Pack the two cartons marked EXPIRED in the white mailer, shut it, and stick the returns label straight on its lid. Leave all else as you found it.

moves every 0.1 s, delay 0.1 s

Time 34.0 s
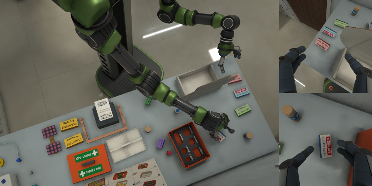C575 R616845289525591466428494431061t500460645i512539646m488539646e516787342 L633822380544581461430503428103t500560645i512440646m488440646e547807451

R501516498 L559501512502494501500
R500508499 L558499515502493501500
L556497516502493501500
L550495517502494500500
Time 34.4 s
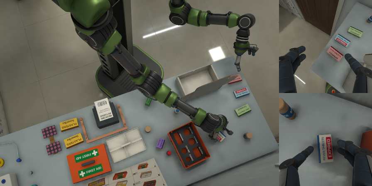C575 R616851288525591466428494431061t500460645i512539646m488539646e517785340 L655823384545583467436504423103t500560645i512440646m488440646e562804446

R499499501 L542494516502495500500
L530495513
L519496509501498500500
L509497505
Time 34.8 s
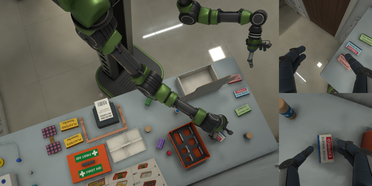C575 R617851288525591466428494431061t500460645i512539646m488539646e517785340 L670822389546584471440505420103t500560645i512440646m488440646e574800445

hold
L499498501500499500500
L499499500
hold
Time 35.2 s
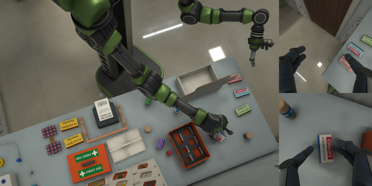C575 R617851288525591466428494431061t500460645i512539646m488539646e517785340 L671821390546584471441505419103t500560645i512440646m488440646e576799444

hold
R499500499
R499502499499500500500
R499504499
R499505500
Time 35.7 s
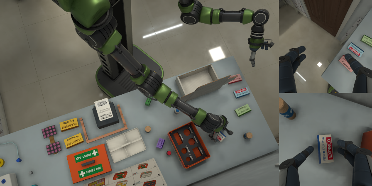C575 R617851288525591466428494431061t500460645i512539646m488539646e517785340 L671821390546584471441505419103t500560645i512440646m488440646e576799444

R499505500
R498505500
R498506500
R498506500
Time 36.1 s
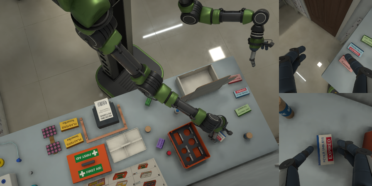C575 R617854288525590465428493431061t500460645i512539646m488539646e518784340 L671821390546584471441505419103t500560645i512440646m488440646e576799444

R499506500
R499505500
R499506501
R499506500
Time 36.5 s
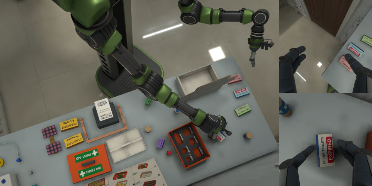C575 R617856287525590465428493431061t500460645i512539646m488539646e519784339 L671821390546584471441505419103t500560645i512440646m488440646e576799444

R499499500
R498499500t500499501
hold
hold
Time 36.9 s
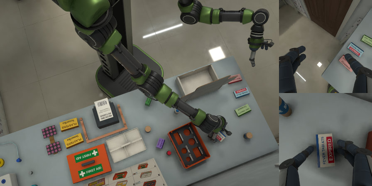C575 R617856287525590465428494431061t500460645i512539646m488538646e519783339 L671821390546584471441505419103t500560645i512440646m488440646e576799444

hold
hold
Rt500501500i500499500m500499500 L500499499
R498499501t500509500i500491500m500491500 L510501491
R497499502t500512500i500488500m500488500 L521503481
